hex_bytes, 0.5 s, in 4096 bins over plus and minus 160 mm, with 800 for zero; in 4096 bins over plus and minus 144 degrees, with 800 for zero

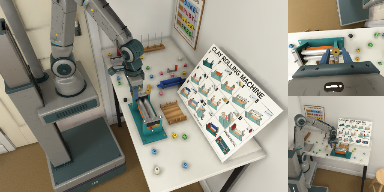R -45 678 679, 0 100 0, -35 0 94, 39. Camera 796, 0 72 70, 100 0 0

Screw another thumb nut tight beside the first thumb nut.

7FF80A8068028034C6B45
